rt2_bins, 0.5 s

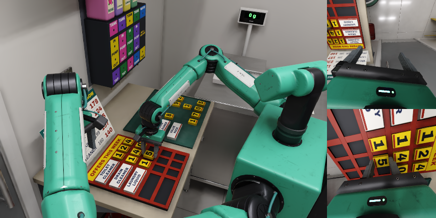R 521 -6 940, 0 0 -100, 98 20 0, 43. L 520 360 1211, 0 0 -100, 0 100 0, 110. Camera 65 701 1730, 41 -72 -56, -85 -52 5

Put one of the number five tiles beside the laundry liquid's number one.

0 128 129 121 128 128 128 179 128 128 128 128 128 128 0
